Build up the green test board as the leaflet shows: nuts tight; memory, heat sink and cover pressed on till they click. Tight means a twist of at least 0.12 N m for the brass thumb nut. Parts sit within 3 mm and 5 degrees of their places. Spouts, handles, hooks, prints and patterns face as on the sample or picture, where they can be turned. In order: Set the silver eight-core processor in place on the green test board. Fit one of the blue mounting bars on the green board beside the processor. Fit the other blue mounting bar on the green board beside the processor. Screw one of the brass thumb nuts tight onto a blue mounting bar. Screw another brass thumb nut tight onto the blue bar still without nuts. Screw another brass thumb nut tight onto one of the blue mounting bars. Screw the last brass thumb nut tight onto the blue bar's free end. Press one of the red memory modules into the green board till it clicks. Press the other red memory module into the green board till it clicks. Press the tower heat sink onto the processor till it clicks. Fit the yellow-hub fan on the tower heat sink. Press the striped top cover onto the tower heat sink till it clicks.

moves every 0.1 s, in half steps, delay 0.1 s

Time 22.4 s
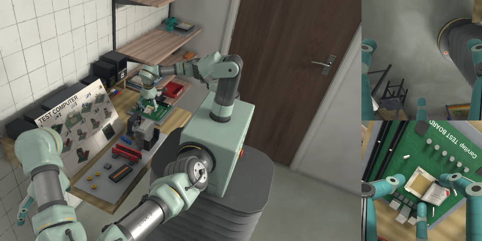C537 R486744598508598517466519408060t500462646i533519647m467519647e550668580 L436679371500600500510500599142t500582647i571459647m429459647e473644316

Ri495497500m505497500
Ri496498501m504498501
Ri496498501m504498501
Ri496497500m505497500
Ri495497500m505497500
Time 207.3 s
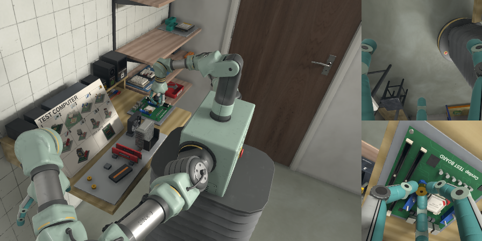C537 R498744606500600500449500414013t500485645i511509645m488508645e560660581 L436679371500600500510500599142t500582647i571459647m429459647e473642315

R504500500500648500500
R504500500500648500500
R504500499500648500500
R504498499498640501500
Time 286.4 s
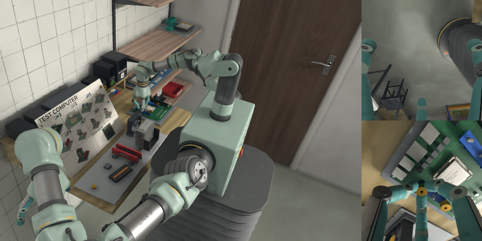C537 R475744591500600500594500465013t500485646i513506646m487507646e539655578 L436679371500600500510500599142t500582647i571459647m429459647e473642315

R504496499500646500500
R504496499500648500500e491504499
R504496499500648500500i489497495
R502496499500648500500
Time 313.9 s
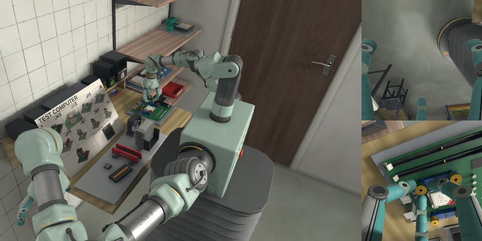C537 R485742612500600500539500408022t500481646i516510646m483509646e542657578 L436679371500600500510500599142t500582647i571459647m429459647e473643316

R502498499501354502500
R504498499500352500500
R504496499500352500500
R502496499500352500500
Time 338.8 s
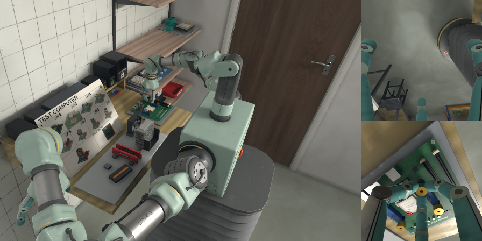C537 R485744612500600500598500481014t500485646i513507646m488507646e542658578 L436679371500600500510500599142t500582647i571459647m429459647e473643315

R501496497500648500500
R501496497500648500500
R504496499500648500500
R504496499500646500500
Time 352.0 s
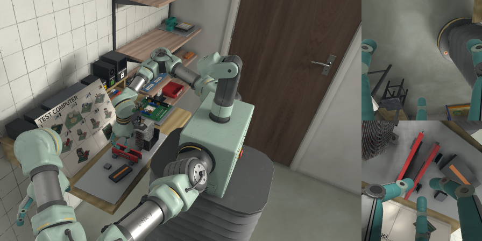C537 R463735497500600500459500409030t500477646i520511647m480511647e499650552 L436679371500600500510500599142t500582647i571459647m429459647e473643316

hold
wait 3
R503498503
hold
R503498503
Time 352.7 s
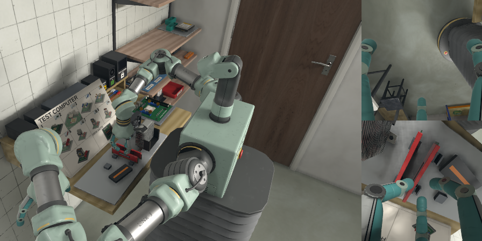C537 R464736497500600500459500409030t500477646i520511647m480511647e499650552 L436679371500600500510500599142t500582647i571459647m429459647e473643316

hold
hold
R505512502500498500500
R507526502
R507534502
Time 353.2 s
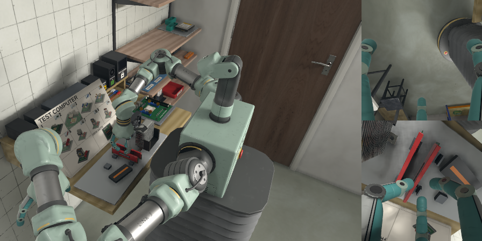C537 R464736497500600500460500409030t500477646i520511647m480511647e499650552 L436679371500600500510500599142t500582647i571459647m429459647e473643316

R504532500
R504522500
hold
hold
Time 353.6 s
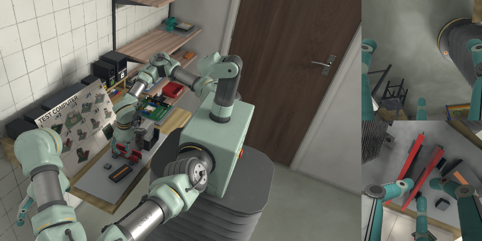C537 R464742497500600500460500408030t500477646i520511647m480511647e499654552 L436679371500600500510500599142t500582647i571459647m429459647e473643316

hold
hold
Ri489494499m510494500
hold
Ri489494498m511494498
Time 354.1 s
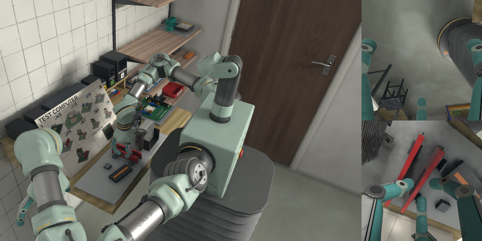C537 R464742497500600500460500408028t500477646i518510647m482511647e499655552 L436679371500600500510500599142t500582647i571459647m429459647e473643316

Ri491495497m510494497
hold
hold
Ri497499499
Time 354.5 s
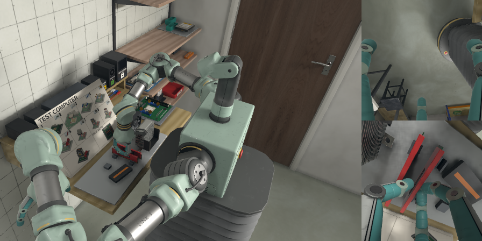C537 R464742497500600500460500408009t500477646i507503645m493503645e499655552 L436679371500600500510500599142t500582647i571459647m429459647e473643316

hold
hold
Rt500505500i498500501m503500501
hold
Rt500505500i497499501m503499501
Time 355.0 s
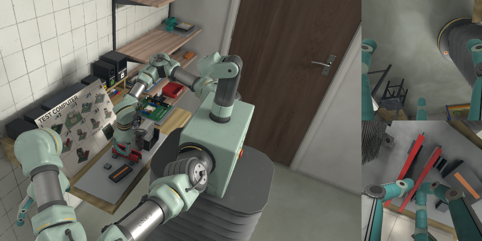C537 R464742497500600500460500408008t500479646i507503646m493503647e499655552 L436679371500600500510500599142t500582647i571459647m429459647e473643316

Rt500505500
Rt500506498i492496495m509495495
Rt500517491i478488483m523487482
Rt500526483i467482468m534481467
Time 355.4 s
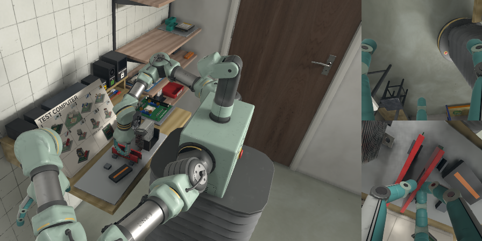C537 R464742497500600500460500408005t500483647i507503647m494503648e499654552 L436679371500600500510500599142t500582647i571459647m429459647e473643316

Rt500528481i465481465m535480463
Rt500528481i465481465m536480463
Rt500527482m535480464
hold
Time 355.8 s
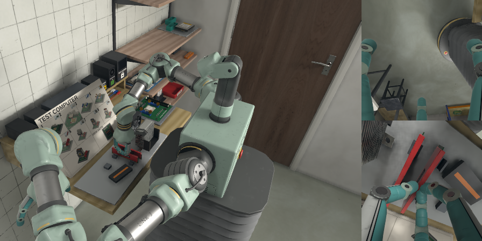C537 R464742497500600500460500408001t500485645i505502646m496502646e499655552 L436679371500600500510500599142t500582647i571459647m429459647e473643316

hold
R503478501
R502454506500496500500
R506422515500488500500
R510396526500480500500
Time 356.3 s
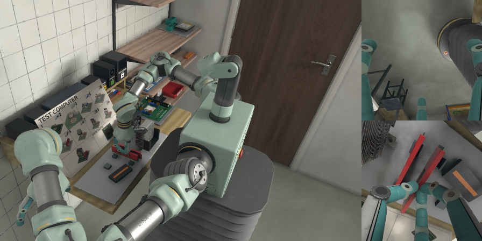C537 R464736498500600500462500407001t500485645i505502646m496502646e500651553 L436679371500600500510500599142t500582647i571459647m429459647e473643316

R514376535502474499500
R515366539502470499500
R515366546500466500500e555404520
R518374553500460500500
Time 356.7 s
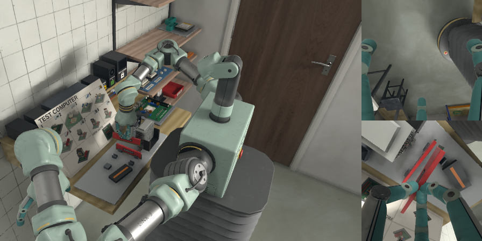C537 R466716504500600501477501403001t500485645i505502646m496502646e508636557 L436679371500600500510500599142t500582647i571459647m429459647e473643316

R524404579500442500500
R531436604501422497500
R537472625501408497500
R541494634501400497500
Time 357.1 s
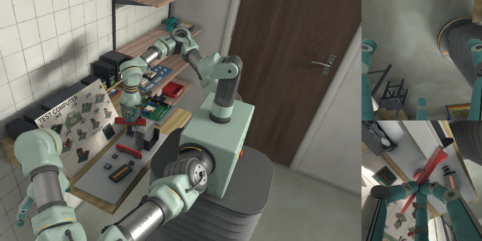C537 R469704516500600501508501400001t500485645i505502646m496502646e517628562 L436679371500600500510500599142t500582647i571459647m429459647e473643316

R542514636499398498500
R539524635499396498500
R538532633499398498500
R538536633502398499500
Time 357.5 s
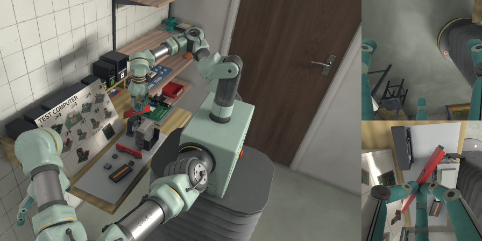C537 R476707541501600500566499425001t500485645i505502646m496502646e536630572 L436679371500600500510500599142t500582647i571459647m429459647e473643316

R540538632502398499500e571536533
R540538632502398499500e568548532
R540538632501398497500e562550528
R540538632501398497500e554550522
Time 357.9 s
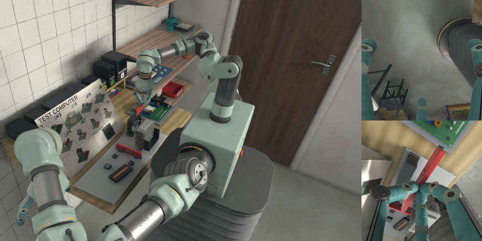C537 R482713563501600501596499472001t500485645i505502646m496502646e548637578 L436679371500600500510500599142t500582647i571459647m429459647e473643316

R540536632499398498500e545544517
R540536630499398498500e537542513
R540536630499398498500e530538510
R540536630501398497500e516532507
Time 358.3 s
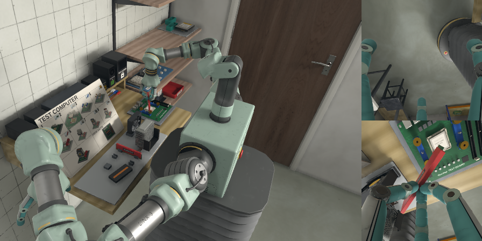C537 R488720584502600501596498528001t500485645i505502646m496502646e556644580 L436679371500600500510500599142t500582647i571459647m429459647e473643316

R540536632501398497500
R539536629501400497500
R535532619499406498500e490530502
R531530604499418498500e483530500
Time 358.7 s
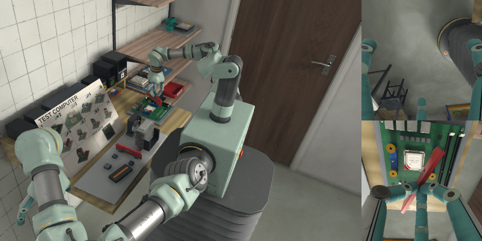C537 R494726606502600502567497575001t500485645i505502646m496502646e557648581 L436679371500600500510500599142t500582647i571459647m429459647e473643316

R523532577500440500500e483532500
R516534547502460499500
R509524522
hold
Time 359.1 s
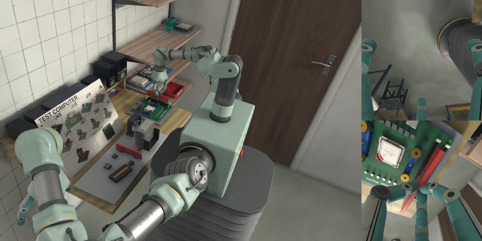C537 R497732616502600502544497590001t500485645i505502646m496502646e555652581 L436679371500600500510500599142t500582647i571459647m429459647e473643316

hold
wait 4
R501496497
R500496496
hold
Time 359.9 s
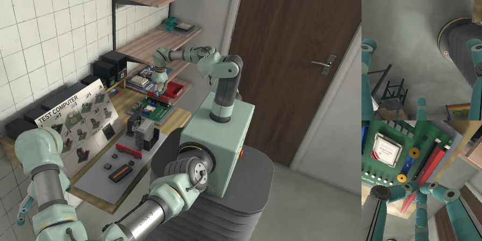C537 R497732616502600503543496590001t500485645i505502646m496502646e555653581 L436679371500600500510500599142t500582647i571459647m429459647e473643316

hold
hold
R502498499
R501502497
R499506498
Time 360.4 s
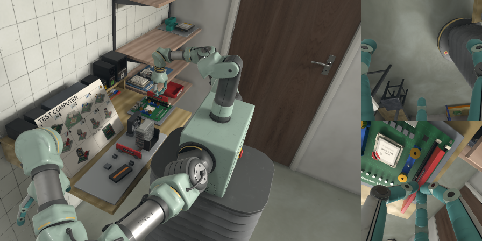C537 R497733616502600503543496590001t500485645i505502646m496502646e555653581 L436679371500600500510500599142t500582647i571459647m429459647e473643316

R499510496
R499510498
R501512497
R502512499
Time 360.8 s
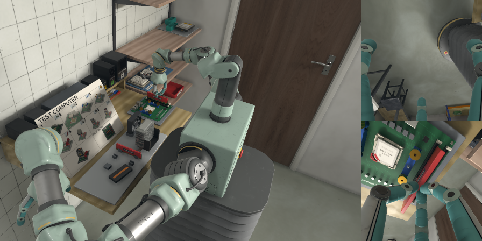C537 R497734616502600503543496590001t500485645i505502646m496502646e554654581 L436679371500600500510500599142t500582647i571459647m429459647e473643316

R502512499
R502512499
R504512499
R504514499
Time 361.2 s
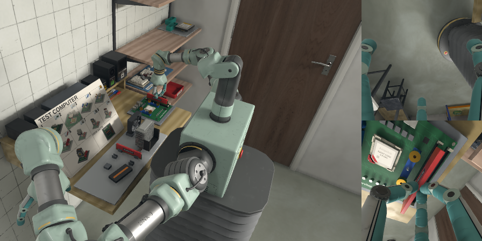C537 R497737616502600503543496590001t500485645i505502646m496502646e554655581 L436679371500600500510500599142t500582647i571459647m429459647e473643316

R502518499
R503520501
R503520501
R503524501
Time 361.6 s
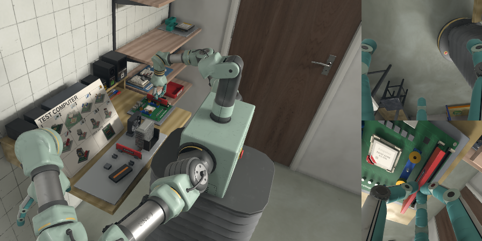C537 R497738616502600503543496590001t500486645i505502646m496502646e553656581 L436679371500600500510500599142t500582647i571459647m429459647e473643316

R504528500499498498500t500526483
R504532500
R504532500
R501494502500500500500
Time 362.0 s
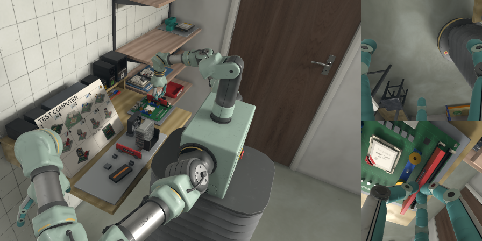C537 R497739616502600503542496591001t500486644i505503645m496503646e552657581 L436679370500600500510500599142t500582647i571459647m429459647e473643316

Rt500526483
hold
hold
hold
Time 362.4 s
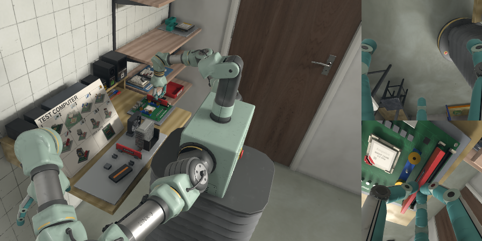C537 R497739616502600503542496591001t500485645i505502646m495502646e553656581 L436679371500600500510500599142t500582647i571459647m429459647e473643316

hold
R501496497
hold
hold
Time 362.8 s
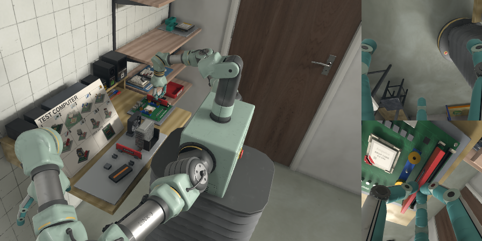C537 R497739616502600503542496591001t500486645i505502646m496502646e553656581 L436679371500600500510500599142t500582647i571459647m429459647e473643316

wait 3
Ri466481466
Ri467481466m534480464
Rt500520489i476485478m525484477
Rt500506497i494495495m506495495
R502494499t500499500i504500500m496500500
R502486499i504500500m496500500
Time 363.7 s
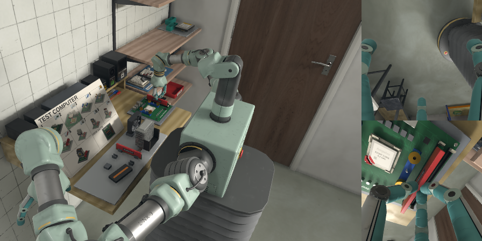C537 R497739616502600503542496591003t500484645i506503646m495503646e553656581 L436679371500600500510500599142t500582647i571459647m429459647e473643316

R502476499
R503470497
R503470497497500499500i502501500m498501500
R503478497t500500501i505504500m494504500
